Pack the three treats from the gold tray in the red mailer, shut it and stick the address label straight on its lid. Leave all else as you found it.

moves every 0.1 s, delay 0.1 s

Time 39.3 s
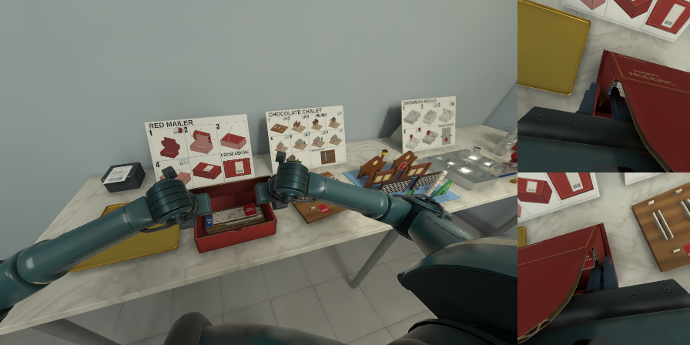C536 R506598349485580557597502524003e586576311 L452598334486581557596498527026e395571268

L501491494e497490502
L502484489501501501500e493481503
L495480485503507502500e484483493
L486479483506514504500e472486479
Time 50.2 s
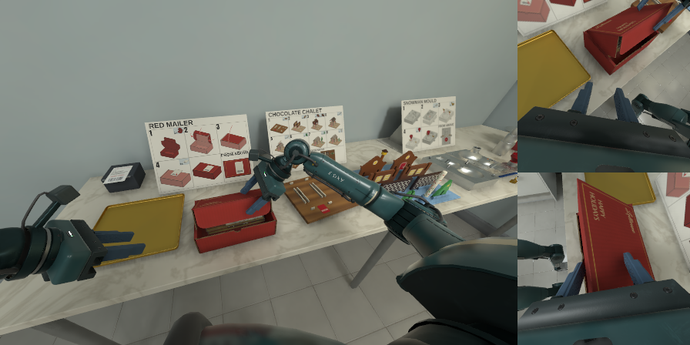C536 R488597343436577492473488596070e584578310 L431586304538574555582500443040e364540213

hold
R500503501501501500500
R501505501502501500500
R502508500504500501500
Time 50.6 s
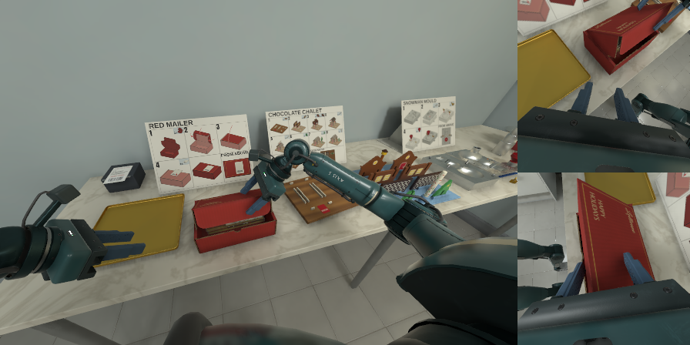C536 R488597343436577492473487596070e584578310 L431585304538574555582500443040e364540214

R503511499506500501500
R504513499508500502500e510508488
R504514498509500502500
R504513498
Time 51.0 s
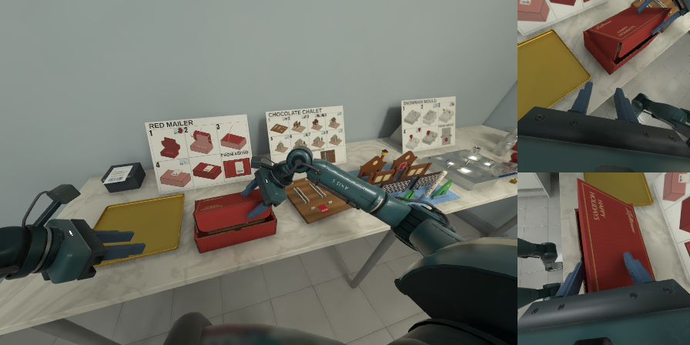C536 R489600342434575499473478594071e587580307 L431585304538574555582500443040e365540214

R503511498500501499500
R503510498494501497500
R503509499487501495500
R503508499483501494500
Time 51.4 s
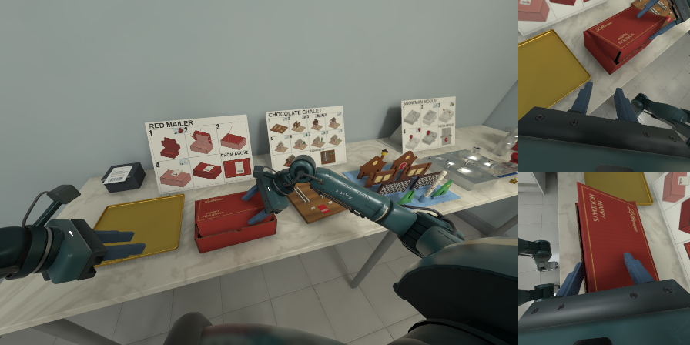C536 R489604341434575501473475593071e589582305 L431586304538574555582500443040e365540214

R502508498482501494513
R502508496483501495500
R502507496484501495500
R502506498485501495500
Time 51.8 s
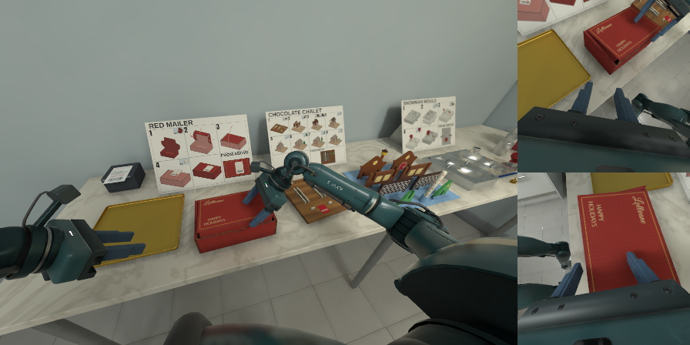C536 R490606339439577483472499596084e584582308 L431586304538574555582500443040e365540214

R501506499487500496500
R501505499492500497500
hold
hold
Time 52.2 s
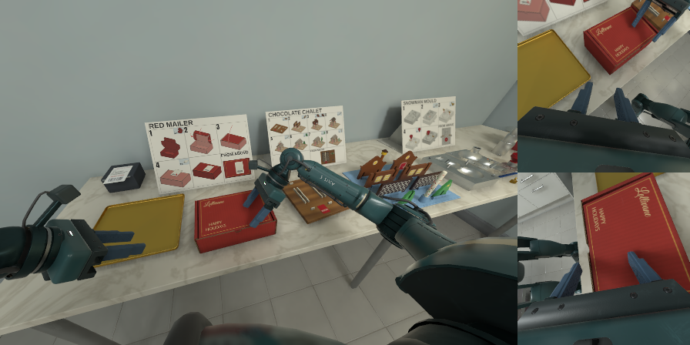C536 R490608339442576471473515595084e580581310 L431586304538574555582500443040e365540214

hold
R500504499
R500505499
R500507499
R500509499
R500500499499500499500
hold
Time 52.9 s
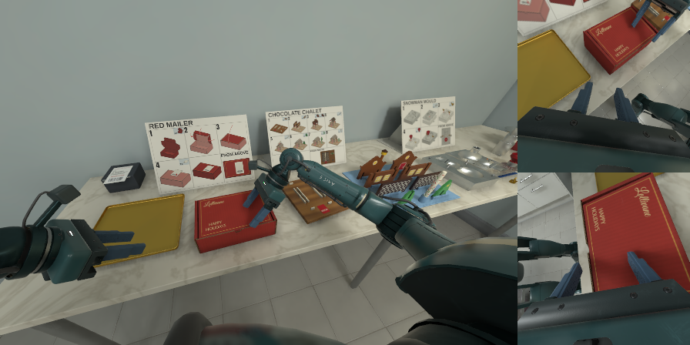C536 R490608339442576472473514595083e580582310 L431585304538574555582500443040e364540214

hold
hold
R500501500
hold
R500498499498500499500
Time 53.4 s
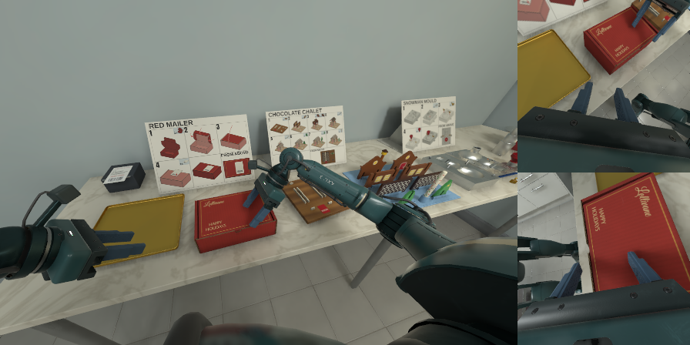C536 R490607339443577471473515595084e580581310 L431586304538574555582500443040e365540214

R500494499
R500487500 L499500501
R500478500 L499500502
R501475499 L493498509503502502500
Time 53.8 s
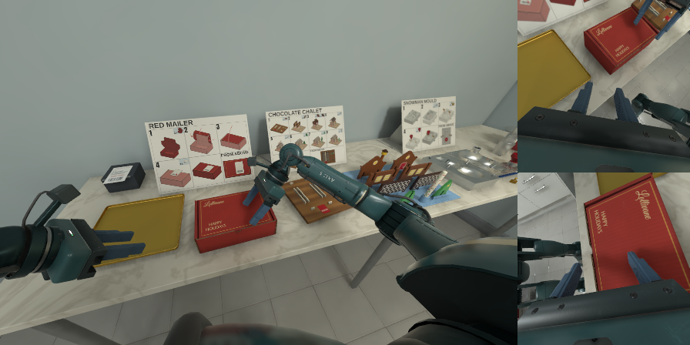C536 R490603338443577470473517595084e580580311 L431585304538574555582500443040e365540214

R502477497 L484496520507506504500
R503481495 L475494532511509505500
R503485492 L467492542515511507500
R503488491 L463491546516511509500
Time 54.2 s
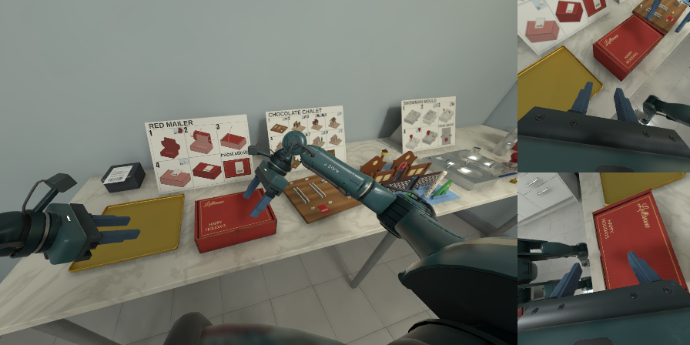C536 R491594337443577470473517595084e580577313 L423583315539570560576512436040e365540215

R503490492 L463491546516511510500
R503491493 L469492539514509508500
R502494495 L478494527511506506500
R501496497 L488496515507503504500e500499506
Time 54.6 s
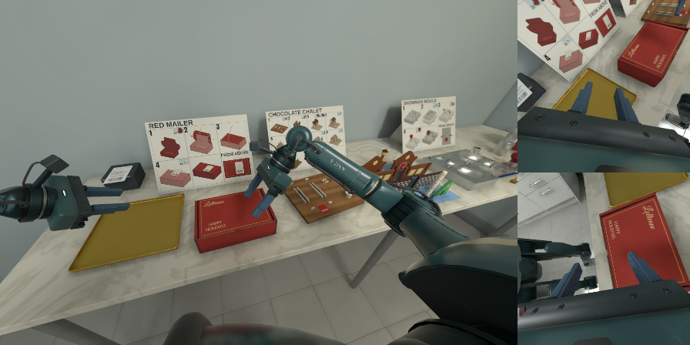C536 R492590333443577470473517595084e582575313 L408580333541561568563535431040e365542222

L496499506
hold
hold
hold
B501502500
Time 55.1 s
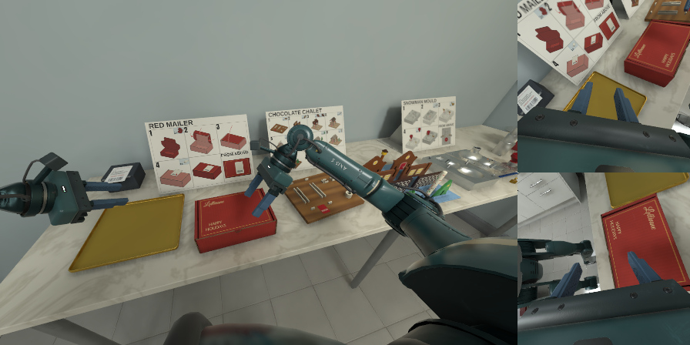C536 R492589333443576470473517595084e583575313 L406579335540559570561540431040e365542224

B505506501
L499500500 B511513502
B516520503
B520526503
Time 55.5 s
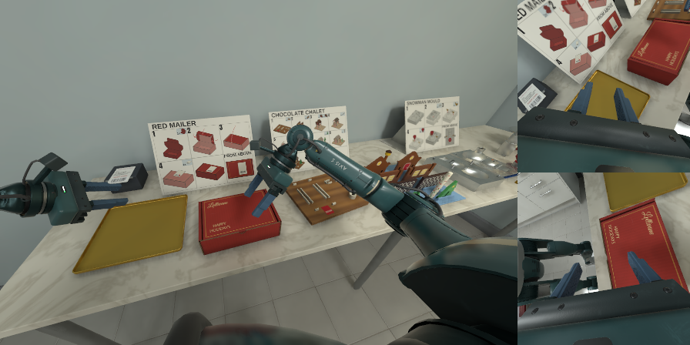C536 R492589333443576470473517595084e584575312 L406579335540559570561540431040e366542223

B523529504
B525532505
B527534505
B527534504
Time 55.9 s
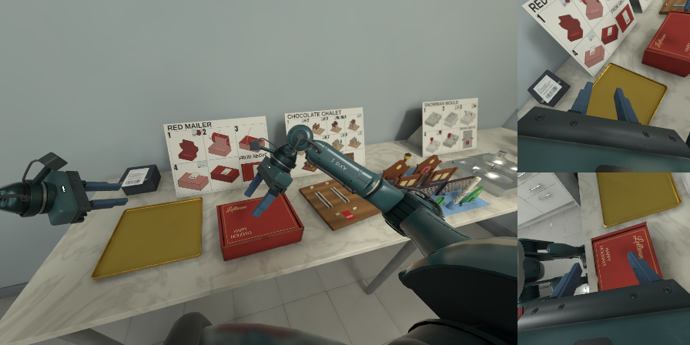C536 R492589333443576470473517595084e585575312 L406579335540559570561540431040e367542223

R500500500 B525532504
B522528504
B519524504
B515519503
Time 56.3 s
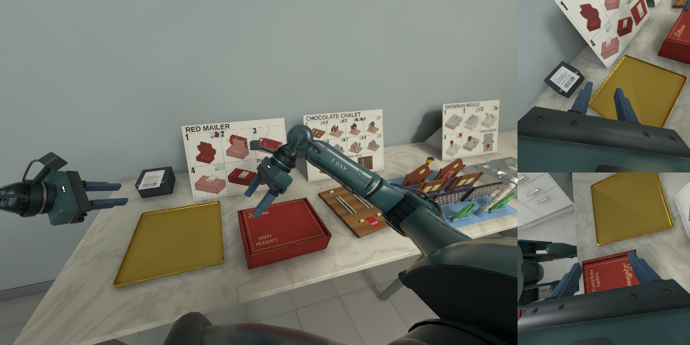C536 R493589333443577470473517595084e584575312 L406579335540559570561540431040e367542223

B510512502
B505506501
hold
hold
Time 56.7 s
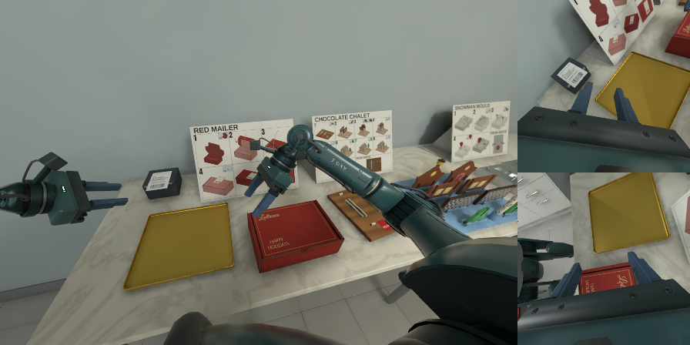C536 R493589333443577470473517595084e583575313 L406579335540559570561540431040e365542224

hold
hold
L496505511505503504500
L492511523511506508500
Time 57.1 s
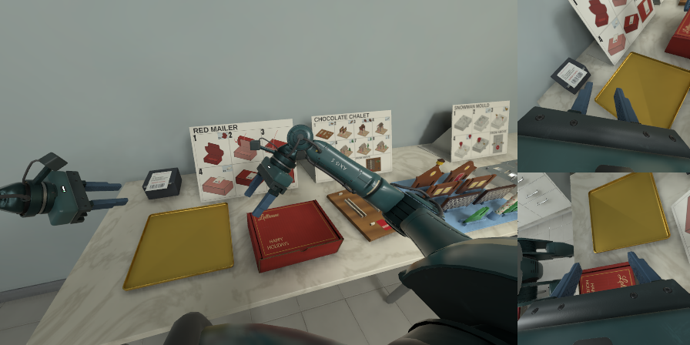C536 R493589333443576470473517595084e583575313 L406579336540559570560541431040e365542224

L488518537518508513500
L485521546523510518500
L485526545525510520500e513543527
L485530541525509521500e519557521
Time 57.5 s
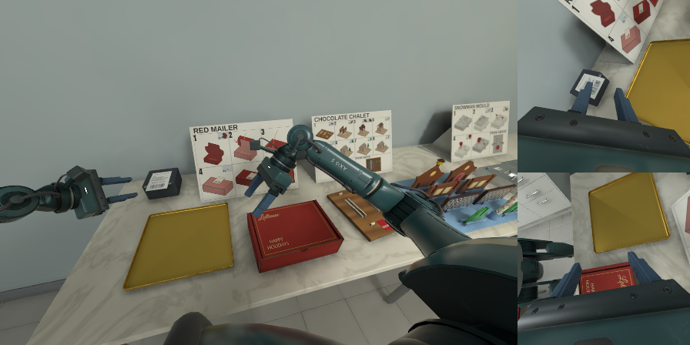C536 R493589333443577470473517595084e583575313 L401587353539546580539570440040e367549233

L486535529523507521500e523561514
L489538518521505519500
L493528508514502513500
L497513502
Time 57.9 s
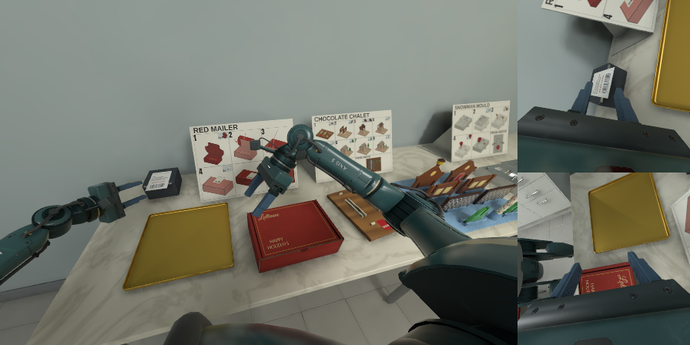C536 R493589333443577470473517595084e583575313 L396602364537530588510593464040e377574240

hold
hold
L501501503
L502503507
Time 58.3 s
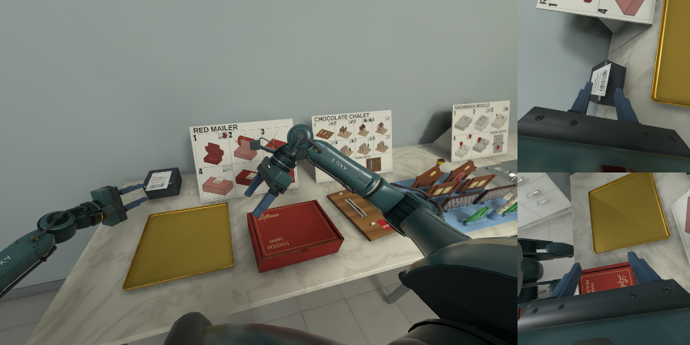C536 R493589333443576470473517595084e583575313 L396603364536529589508594466040e379578240

L504506513
L506507518
L507508520
L506509520
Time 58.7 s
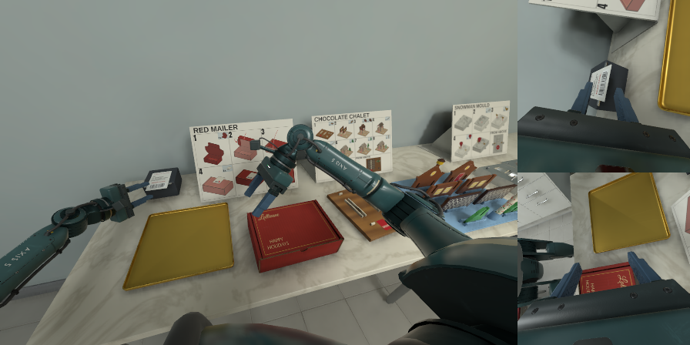C536 R493589333443577470473517595084e583575313 L398606370536529589508594466040e383580245

L504506515
L503503509
L502502504
hold
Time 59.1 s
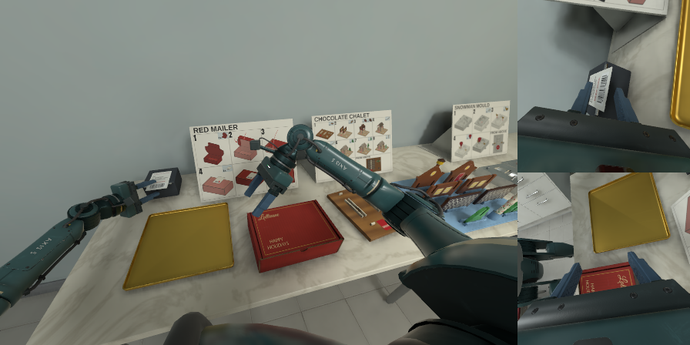C536 R493589333443577470473517595084e583575313 L400608376536529589508594466040e388581252

hold
L500500500500500500460
hold
L500499500
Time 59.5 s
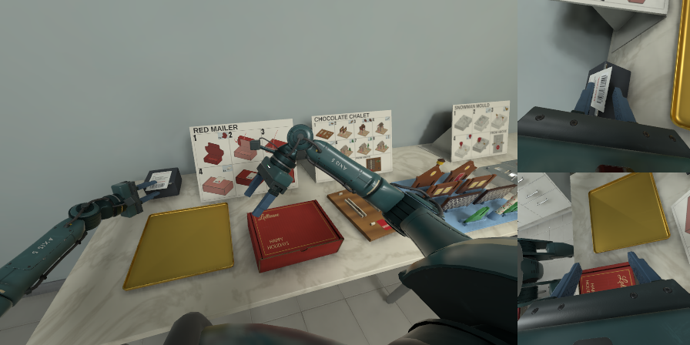C536 R493589333443576470473517595084e583575313 L400608376536529589508594466029e388581253

hold
hold
hold
hold
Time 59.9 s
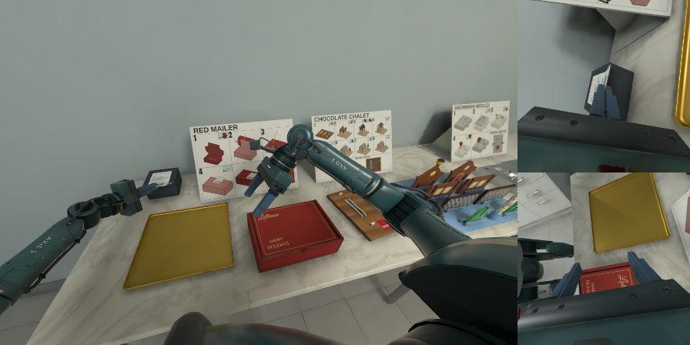C536 R492589333443576470473517595084e582575313 L399606377536528589508594468000e388581253

hold
hold
L500506500498500500500
L500505500
L500504500
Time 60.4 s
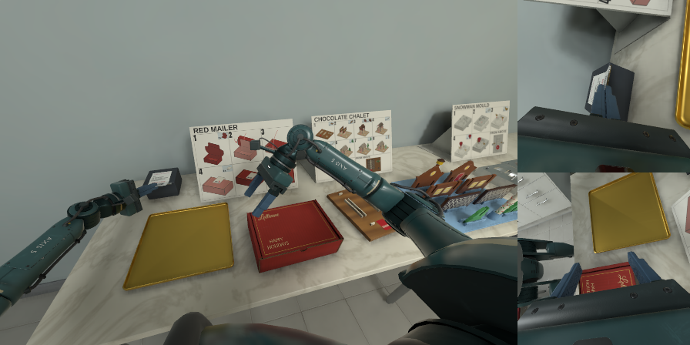C536 R492589333443576470473517595084e583575313 L400606377536527589508594468000e388581253

L500503500
L500502500
hold
hold
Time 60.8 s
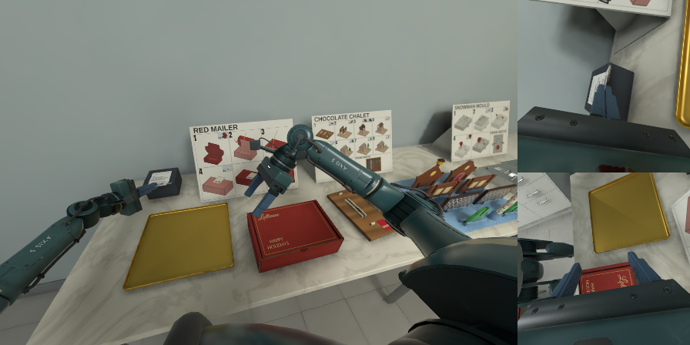C536 R493589333443576470473517595084e583575313 L400606376536528589508594467000e388580253

L500499500
L500496499
L501489498
L501482497
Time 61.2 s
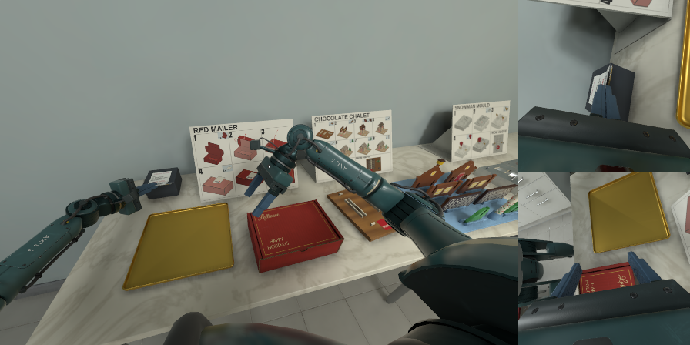C536 R493589333443576470473517595084e583575313 L400605376536529589508594467000e387580252

L499476497
L498471496
R500499499 L498466495500501500500
R498496496500500500460 L500461494500502500500
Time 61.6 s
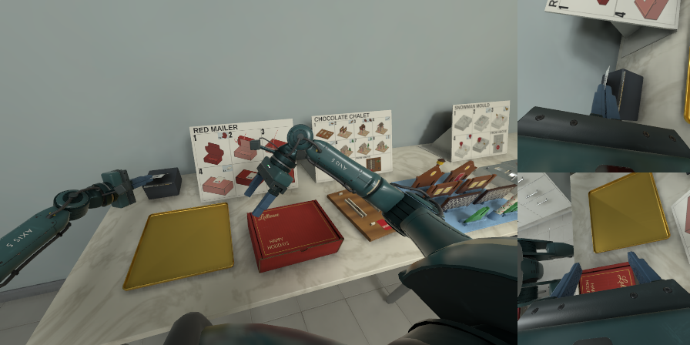C536 R493589333443576470473517595084e583575313 L399594374536529589508594467000e382574250

R494486486500500500460 L510459489500506500500
R489476476500500500460 L520458483500511500500
R488474474500500500460 L522462483500512500500
R490479478500500500460 L519470486500510500500
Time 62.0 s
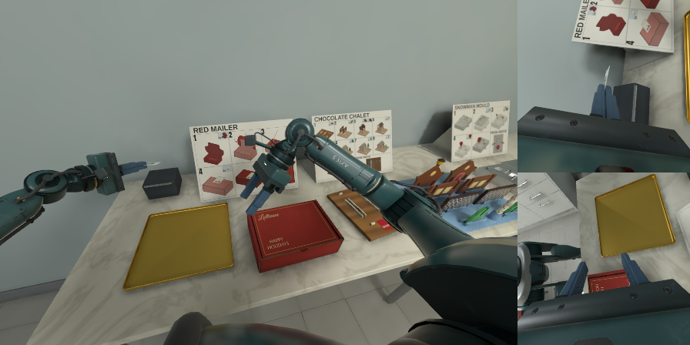C536 R489581326443576470473517595057e582574314 L405576369545529585504594466000e376565247

R494488488500500500460 L512484492
R498496496500500500460 L504495498500502500500
R499499500500500500466
R500500501
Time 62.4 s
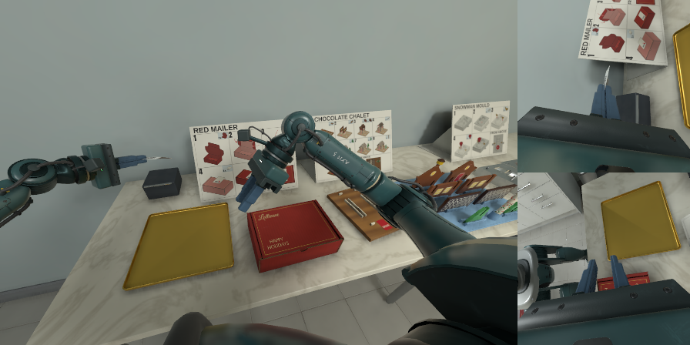C536 R487577321443577470473517595021e579572316 L409570366551529581501594466000e375562246

hold
hold
hold
B499498501
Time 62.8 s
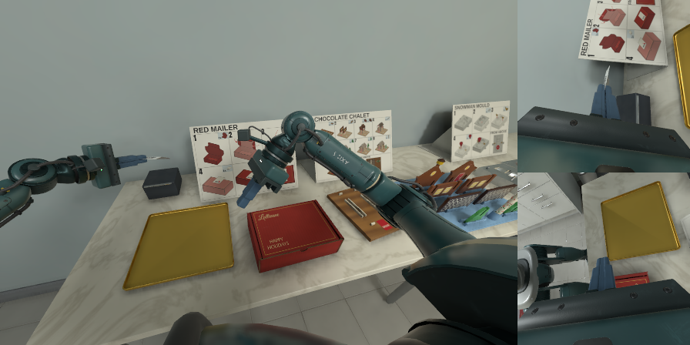C536 R487577322443577470473517595000e579572316 L409570366551529581501594466000e375562246

B498495502
B496492504
L500500500 B495489505
B494487506
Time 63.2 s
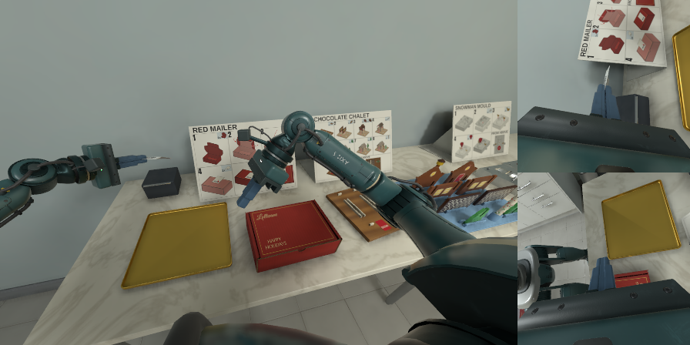C536 R487577322443577470473517595000e579572316 L409570366551529581501594466000e374562247

B493484507
B492482509
B491479510
B490477511
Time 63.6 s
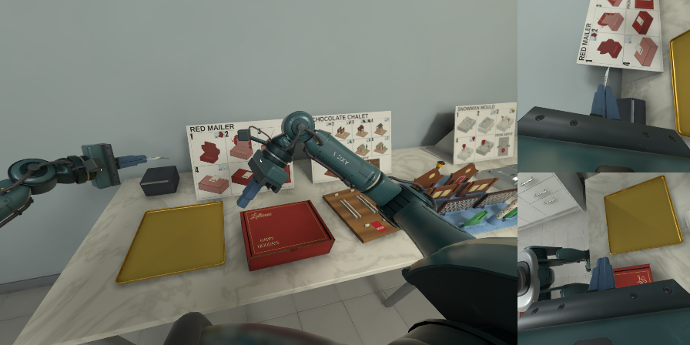C536 R487577322443577470473517595000e579572316 L409570366551529581501594466000e374562247

B489475512
B489473513
B488470515
B487468515
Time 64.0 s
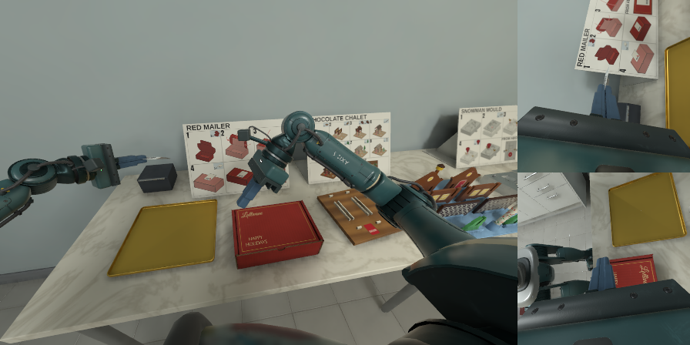C536 R487577322443577470473517595000e578572316 L409570366551529581501594466000e374562247

B486467516
B485466517
B484464517
B484463517
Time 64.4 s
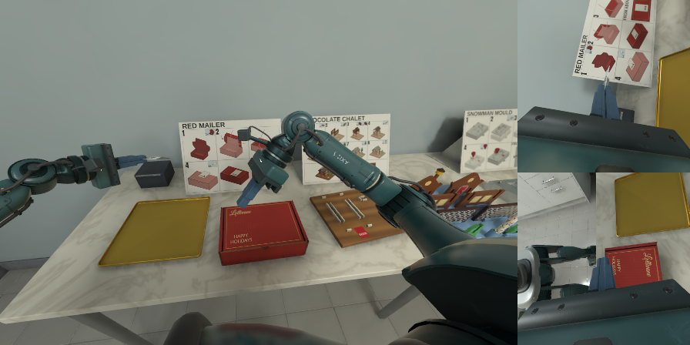C536 R487577322443577470473517595000e578572316 L409570366551529581501594466000e373562247

B484462518
B484461519
B483461519
B483461519
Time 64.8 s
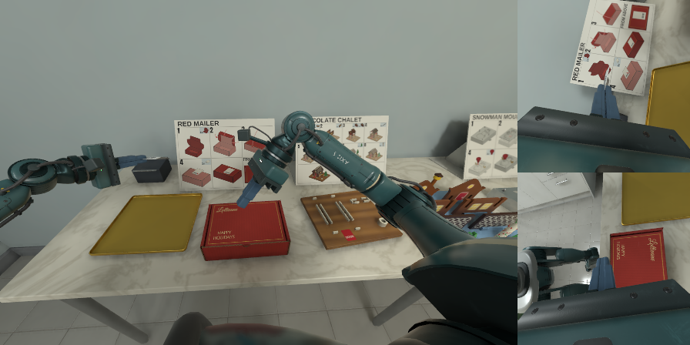C536 R487577322443577470473517595000e578572316 L409570366551529581501594466000e373562248

B483460519
B483460519
B483460519
B484461519
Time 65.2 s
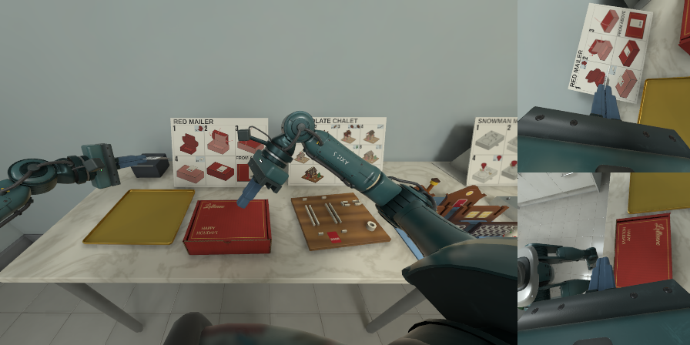C536 R487577322443577470473517595000e578572316 L409570366551529581501594466000e373562247

B484461519
B484462518
B484463518
B485465517
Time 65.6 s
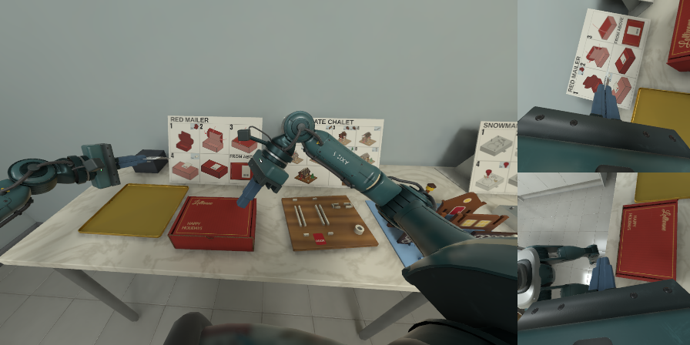C536 R487577322443577470473517595000e578572316 L409570366551529581501594466000e373562247

B485466516
B486467516
B487469515
B488471514
